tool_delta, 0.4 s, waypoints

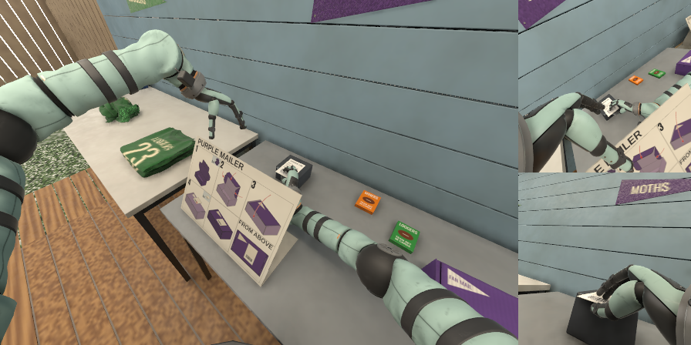R 94 518 564, -23 52 82, 48 -67 56, 15, tips 13 26 105, 18 52 106, 3 57 106. L -86 246 442, 17 94 -31, -74 -9 -67, 81, tips 13 10 103, 18 -88 105, 3 -89 106. Base. Head 9 35. Camera 597, -1 67 74, 100 2 0

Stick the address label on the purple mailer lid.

R502503498500500500488t500508500i500491500m500500499 L499499500500500500500t500500500i500499500m501500499 B500500500
